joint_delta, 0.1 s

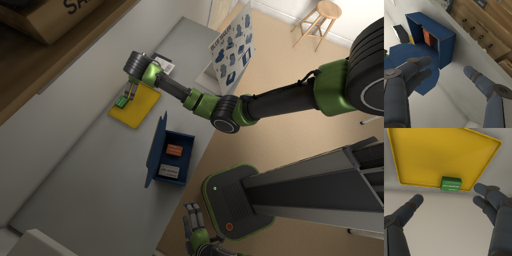R joints 45 23 80 -28 -75 -98, 500 -671 927, 37 -8 -93, 46 88 11, 82, tips 0 -50 145, 12 49 146, -12 49 146. L joints -32 -1 108 2 -88 -72, 428 -102 930, 3 -76 -64, 36 61 -71, 52, tips 0 35 146, 12 -33 146, -12 -34 147. Torso joints 696. Base. Camera 459 -156 1617, -21 -33 -92, -94 33 9

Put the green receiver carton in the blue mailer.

R436589297381551683499t500500500i500500500m500500500 L500500500500500500499t500501500i500500500m500499500 B500500500
